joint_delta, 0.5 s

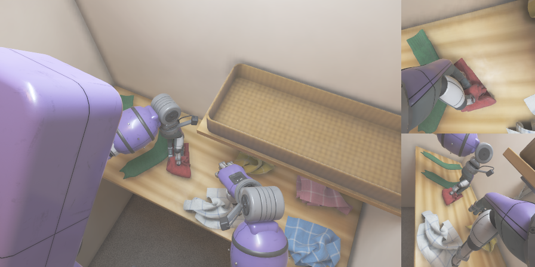R joints 23 20 -6 128 44 -97 -21, 380 -131 963, 0 0 -100, 65 76 0, 96, tips 15 -12 123, 21 106 124, 4 107 125, -13 107 122. L joints 54 14 -39 69 40 -99 56, 448 77 835, -64 -32 -70, -62 -31 72, 6, tips 16 -38 124, 22 -60 126, 4 -58 125, -13 -57 121. Torso joints 504. Base. Camera 132 -212 1748, 42 26 -87, 44 -90 -5

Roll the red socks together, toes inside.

Rt500500500i500500500m500500500r500500500 L500503501512498495505516t498510501i500494499m500493500r500491500 B500500500
